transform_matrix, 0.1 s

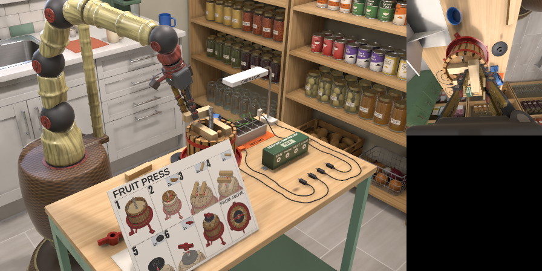R 558 245 295, 4 32 -95, -99 11 0, 25. Base. Camera 1558 -581 948, -65 57 -50, 66 75 -1
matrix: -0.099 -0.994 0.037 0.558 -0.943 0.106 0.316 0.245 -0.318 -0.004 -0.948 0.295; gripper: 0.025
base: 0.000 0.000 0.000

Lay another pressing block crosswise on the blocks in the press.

matrix: -0.042 -0.999 0.018 0.563 -0.944 0.045 0.328 0.270 -0.328 -0.003 -0.945 0.286; gripper: 0.015
